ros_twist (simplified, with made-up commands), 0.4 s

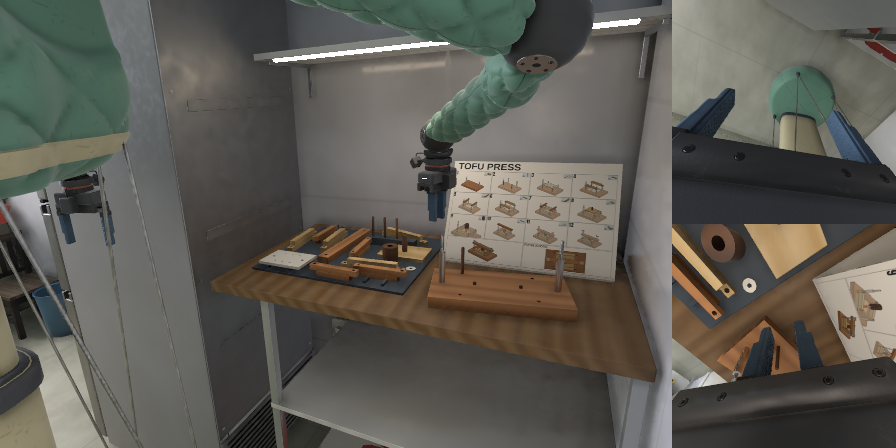R 685 -587 955, -1 0 -100, 86 -51 -1, 26. L 367 228 965, 0 0 -100, 0 -100 0, 110. Base. Camera -425 -631 1265, 92 27 -28, 26 -96 -5

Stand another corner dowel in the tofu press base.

right_twist: {linear: {x: 0.180, y: 0.148, z: -0.029}, angular: {x: 0.00, y: -0.01, z: 0.04}}
right_gripper: {position: 0.026}
left_twist: {linear: {x: -0.001, y: 0.000, z: 0.000}, angular: {x: 0.00, y: 0.00, z: 0.00}}
left_gripper: {position: 0.110}
cmd_vel: {linear: {x: 0.000, y: 0.000}, angular: {z: 0.000}}
